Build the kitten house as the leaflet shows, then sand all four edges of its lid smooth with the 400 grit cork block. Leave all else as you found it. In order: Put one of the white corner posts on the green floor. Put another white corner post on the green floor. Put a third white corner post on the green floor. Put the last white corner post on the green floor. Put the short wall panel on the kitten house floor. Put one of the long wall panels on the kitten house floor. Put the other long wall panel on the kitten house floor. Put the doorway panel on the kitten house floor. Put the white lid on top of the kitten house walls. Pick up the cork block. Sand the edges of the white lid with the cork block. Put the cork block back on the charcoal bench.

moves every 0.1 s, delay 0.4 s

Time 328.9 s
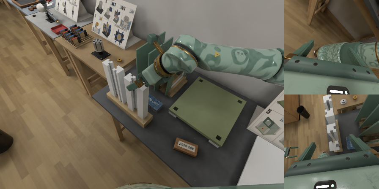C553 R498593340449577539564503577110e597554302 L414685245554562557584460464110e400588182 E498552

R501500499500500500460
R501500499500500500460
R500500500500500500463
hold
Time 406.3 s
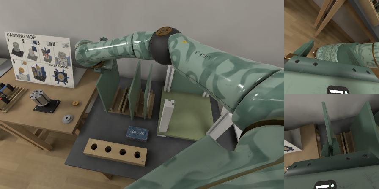C552 R457614385509580559599500484009e517551330 L416685204521562576591460507110e432588141 E470551

R499447500
R499445501
R501446500
R506448498
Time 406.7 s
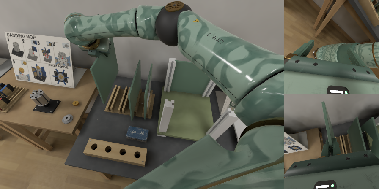C552 R457592386509580559599500484009e520538332 L416686204521562576591460507110e432588141 E470551

R515454496
R530468493e533478507
R543484489e548483510
R550494487e554488509
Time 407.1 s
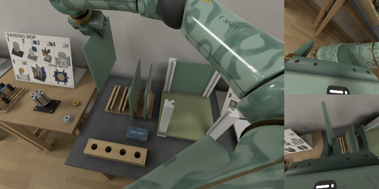C552 R457570385510580559599500484009e521527332 L416686204521562576591460507110e432588141 E470551

R551497487e552490505
R551498487
R550499486
R551499486
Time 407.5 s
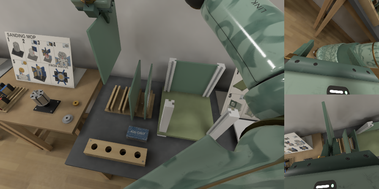C552 R471556382509580560599501484009e540517335 L416685204521562576591460507110e432588141 E470551

R551499486
R551498486
R550499486
R550499486
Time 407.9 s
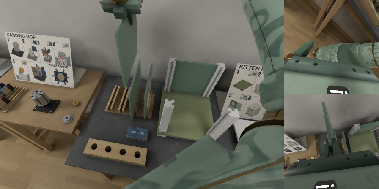C552 R490556377509579560599501484009e558515336 L416685204521562576591460507110e432588141 E470551

R549499486
R545500488
R537502490
R522507494500501500500
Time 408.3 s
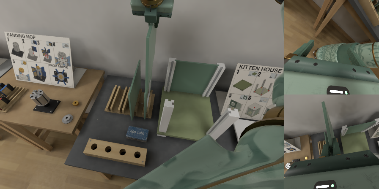C552 R512556372509580560599501484009e579517332 L416685204521562576591460507110e432588141 E470551

R508511497
R501508499
hold
hold
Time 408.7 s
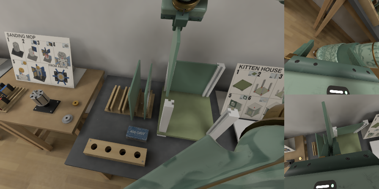C551 R531557367509580560599501484009e597523324 L416685204521562576591460507110e432588141 E470551

hold
hold
hold
R500500499
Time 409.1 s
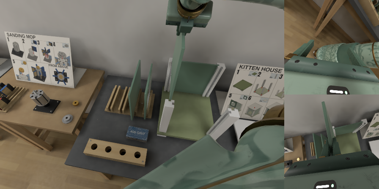C552 R534560367510580560599501483009e600525323 L416685204521562576591460507110e432588141 E470551

R501502499500500501500
R501504499
R500504499
R500504499
R500504499
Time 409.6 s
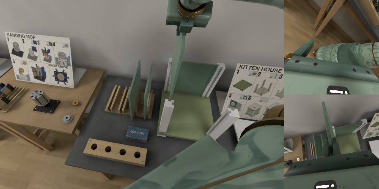C552 R534560367510580560599501483009e600525323 L416685204521562576591460507110e432588141 E470551

R500504499
R500504499
R500503499
hold
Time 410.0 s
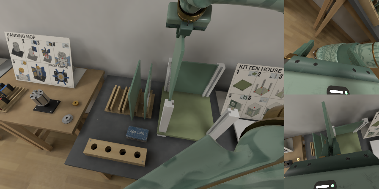C552 R534562367509580560599502483009e600526323 L416685204521562576591460507110e432588141 E470551

hold
hold
R500512499
R500527499
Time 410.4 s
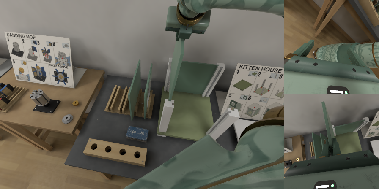C552 R534565367509580560599502483009e600527323 L416685204521562576591460507110e432588141 E470551

R501537499
R501541499
R501542498
R501541498
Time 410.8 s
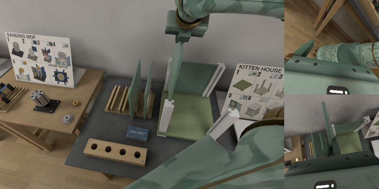C551 R534571367509579560599502483009e600529323 L416685204521562576591460507110e432588141 E470551

R500541498e496509504
R500542498
R501542498
R501541498
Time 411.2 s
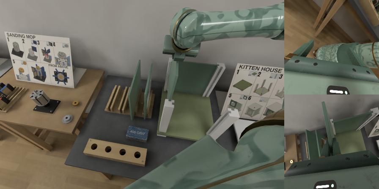C552 R534587367509579560599502483009e600534324 L416685204521562576591460507110e432588141 E470551

R501536498
R501529498
R500519498
R500512498
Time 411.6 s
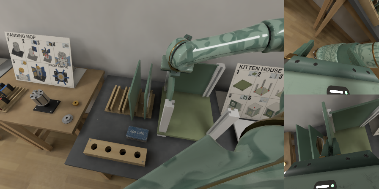C552 R534605367509579560599502483009e598539326 L416685204521562576591460507110e432588141 E470551

R501509499
R501508499499501500500
hold
hold
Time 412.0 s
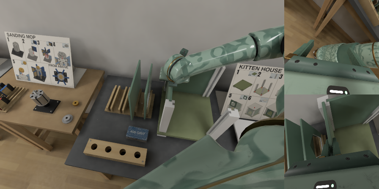C552 R533617367509579560599502483009e595544327 L416685204521562576591460507110e432588141 E470551

R500499499500500500500
hold
hold
hold
hold
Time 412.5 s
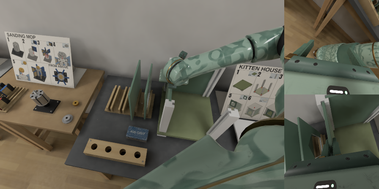C552 R534619367509579560598502483009e594545328 L416685204521562576591460507110e432588141 E470551

hold
hold
hold
R500499499500500500531
R500500499
R501501499
R501501499
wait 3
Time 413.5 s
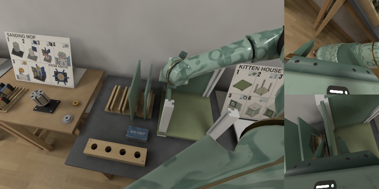C551 R534619367509579560599502483040e594545328 L416685204521562576591460507110e432588141 E470551

R500491499
R499479497
R493472498
R482472500
R470480505499500499500
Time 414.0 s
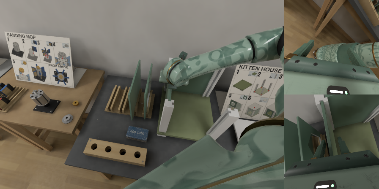C551 R534619367509579560598502483040e594545328 L416685204521562576591460507110e432588141 E470551

R459491510
R454498513
R453500513
R453500512
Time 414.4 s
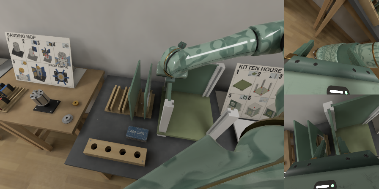C551 R528608366509579560599502483040e594542329 L416685204521562576591460507110e432588141 E470551

R453500512500499500500e455500510
R458503513e458500507
R465508514
R479513514
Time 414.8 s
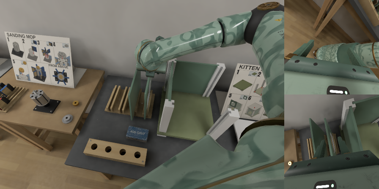C551 R509607371510580559598501483040e575541337 L416685204521562576591460507110e432588141 E470551

R492515513
R501512509
R503506504
hold
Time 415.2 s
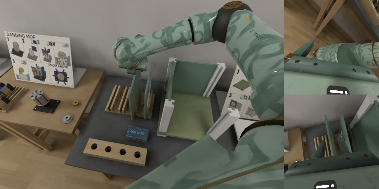C551 R492609377510580559599500483040e557542340 L416685204521562576591460507110e432588141 E470551

R500500500
hold
hold
R501501500
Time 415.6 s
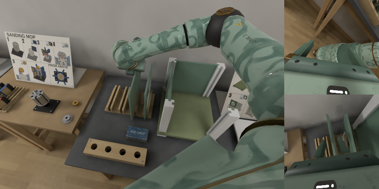C551 R491613380509580559599501483040e554545339 L416685204521562576591460507110e432588141 E470551

R500510500
R499519501
R499523500500499501500
R500522500
R501518500
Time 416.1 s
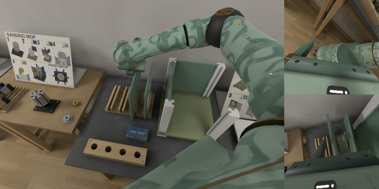C551 R491615380509580559599501483040e553546339 L416685204521562576591460507110e432588141 E470551

R500513500
R500506500
hold
R500500499
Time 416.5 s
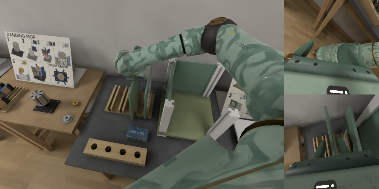C551 R491624380508580559599502484040e552550339 L416685204521562576591460507110e432588141 E470551

R500500499500500500460
hold
hold
hold
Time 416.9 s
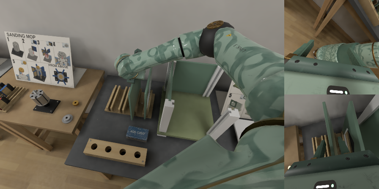C551 R491626380508580559599502484040e552552339 L416685204521562576591460507110e432588141 E470551

hold
hold
R500488500
R500476500
R500466501
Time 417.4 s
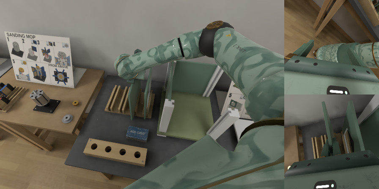C551 R491626380508580559599501484009e552552339 L416685204521562576591460507110e432588141 E470551

R500461500
R499454500
R499448501e505471501
R500446501
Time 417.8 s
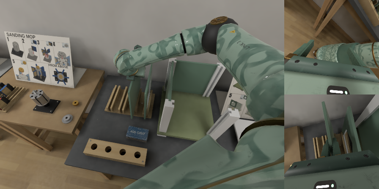C552 R491620380508580559599501484009e553550339 L416685204521562576591460507110e432588141 E470551

R500446501
R500445501
R500445501
R500445500
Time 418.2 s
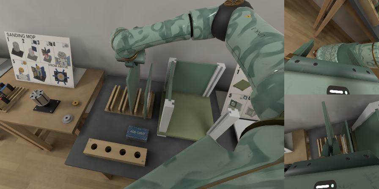C552 R491598380508580559599501484009e557537339 L416685204521562576591460507110e432588141 E470551

R501446500
R508449499
R518455496
R532470492
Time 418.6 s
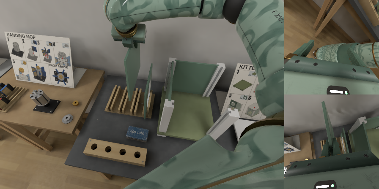C552 R491578380508581559599501484009e558529339 L416685204521562576591460507110e432588141 E470551

R545485489
R551495488
R552498488
R551499487
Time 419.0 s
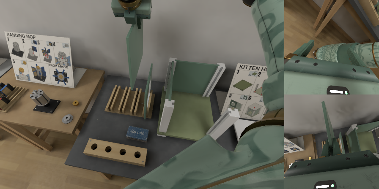C551 R499557378508580559599501485009e566518336 L416685204521562576591460507110e432588141 E470551

R551498487
R551498487
R552498487500501500500
R552499487
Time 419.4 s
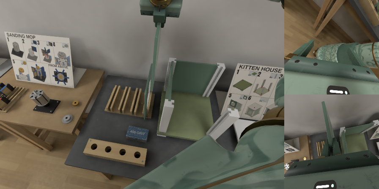C552 R518557374508580560599502485009e582520331 L416685204521562576591460507110e432588141 E470551

R551499487
R551498487
R551498487
R551498487
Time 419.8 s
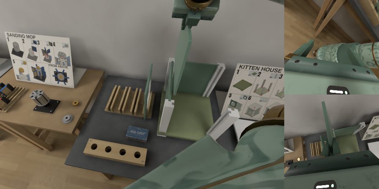C552 R540557369508580560599502484009e602527321 L416685204521562576591460507110e432588141 E470551

R551499487e521531460
R551499487
R550499488500501500500
R545500489
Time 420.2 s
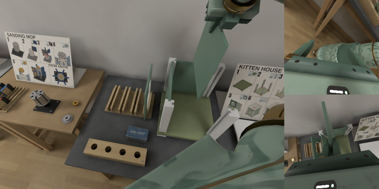C552 R565556363508580559599501484009e621540301 L416685204521562576591460507110e432588141 E470551

R538501491
R523506494e501518483
R509511497e498514492
R501508499e499507496
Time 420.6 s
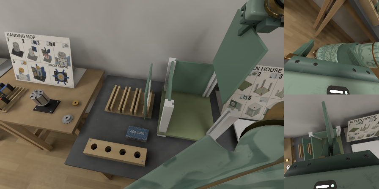C551 R584557359509580559599501484009e626550289 L416685204521562576591460507110e432588141 E470551

hold
hold
hold
R500499500
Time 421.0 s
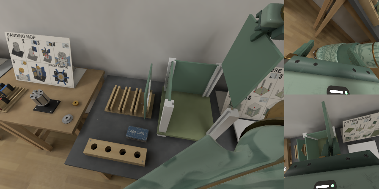C551 R592561357509580559599501483009e627558281 L416685204521562576591460507110e432588141 E470551

hold
hold
hold
R499499499
R499501499500501500500
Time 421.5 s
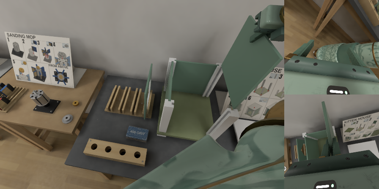C551 R592561357509580559599501483009e627559280 L416685204521562576591460507110e432588141 E470551

R499503498
R499503499
R500503499
R500504499
R500504499
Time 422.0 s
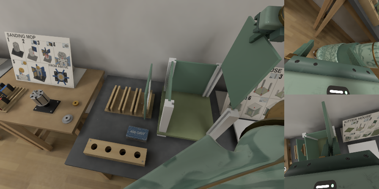C552 R592562357510580559598501482009e627559280 L416685204521562576591460507110e432588141 E470551

R500504500
R499503500
hold
R500499499
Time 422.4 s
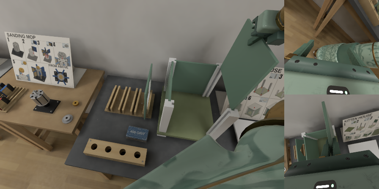C551 R592564357510580559598501482009e627560279 L416685204521562576591460507110e432588141 E470551

hold
R500498499
R500506499
R500520499e497513492
R499531499e495521488
R499538499e494523485
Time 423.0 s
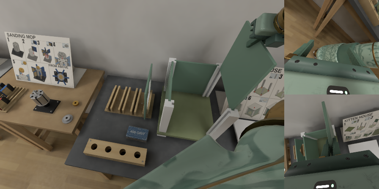C551 R592565357510580559598501482009e627561278 L416685204521562576591460507110e432588141 E470551

R500541499e493523483
R500542498e492523483
R499542498e492520483
R499542498e498507482
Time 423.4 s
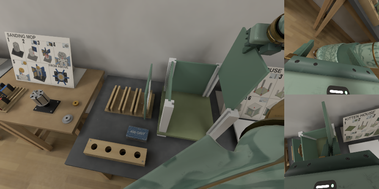C551 R592573357510580560598501482009e625566275 L416686204521562576591460507110e432588141 E470551

R500541498e505491484
R501542498e510481489
R500539498e510479496
R500533497e509478502
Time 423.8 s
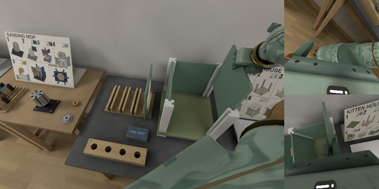C552 R592592357510580560598501482009e622576267 L416685204521562576591460507110e432588141 E470551

R500524497e507483504
R500515498
R500510498
R500508498
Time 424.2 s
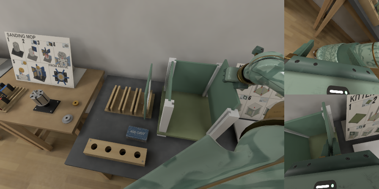C551 R592610357510579560598501482009e625571263 L416685204521562576591460507110e432588141 E470551

R500506498
hold
hold
R500501498499500500531
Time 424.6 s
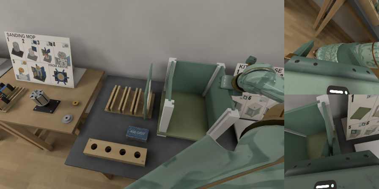C552 R592619357510579560598501482009e626567263 L416685204521562576591460507110e432588141 E470551

hold
R500500499
R500497500
R500485499e501497498
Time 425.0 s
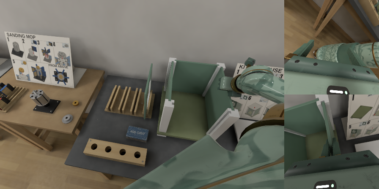C552 R592619357510580560598501483009e626567264 L416685204521562576591460507110e432588141 E470551

R499473496e502494496
R499470495e503492497
R499474497e503492499
R499484499e501496501
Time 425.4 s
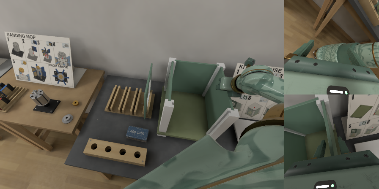C551 R592619357510580559598500483040e627567264 L416685204521562576591460507110e432588141 E470551

Re501498500
hold
hold
hold
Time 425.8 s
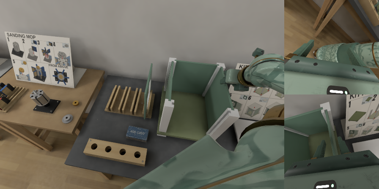C551 R592608355510580559598501483040e628564263 L416685204521562576591460507110e432588141 E470551

B501502494
B502506483
B504511471
B505515460
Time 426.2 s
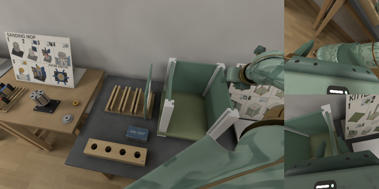C551 R592606355510580559598501483040e628564263 L416685204521562576591460507110e432588141 E470551

B507518449
B508521440
B509523434
B510525428
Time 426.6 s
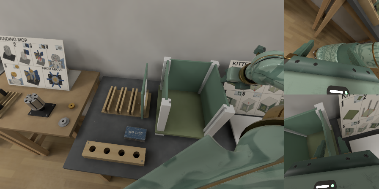C551 R592607355510580559598501483040e628564265 L416685204521562576591460507110e434588140 E470551

B511527424
B511527424
B511527424
B511526427
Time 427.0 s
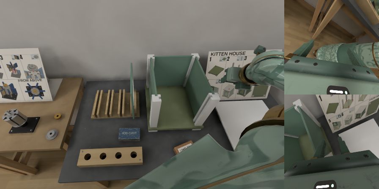C551 R592607355510580559598501483040e627564263 L416685204521562576591460507110e431588141 E470551

B510525431
B508522438
B507519447
B506515456
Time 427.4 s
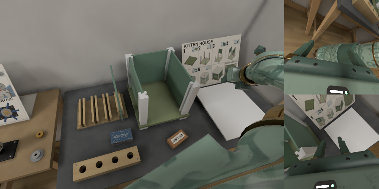C551 R592606355510580559598501483040e628564267 L416685204521562576591460507110e436588139 E470551

B504511468
B503507480
hold
hold
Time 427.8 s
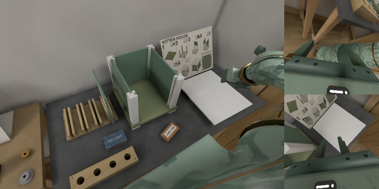C551 R592606355510580559598501483040e628564263 L416686204521562576591460507110e432588141 E470551

hold
hold
hold
hold
